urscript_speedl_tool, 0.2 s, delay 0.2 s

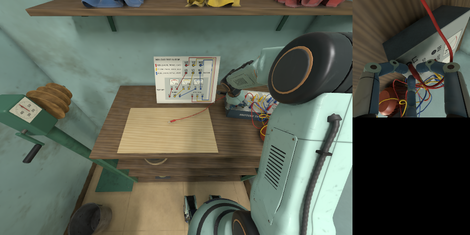R 369 525 496, 50 84 23, 75 -54 37, 20, tips 0 -16 131, 17 10 132, -16 10 132. Base. Camera 1521, 0 80 60, 100 0 0

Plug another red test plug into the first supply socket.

speedl(in_tool([-0.005, 0.019, -0.009, 0.54, -0.01, -0.01]), a=5)
rq_move(212)
set_thumb([0.000, 0.000, 0.000])
set_index([0.000, 0.000, 0.000])
set_middle([0.000, 0.000, 0.000])
set_base([0.000, 0.000, 0.00])
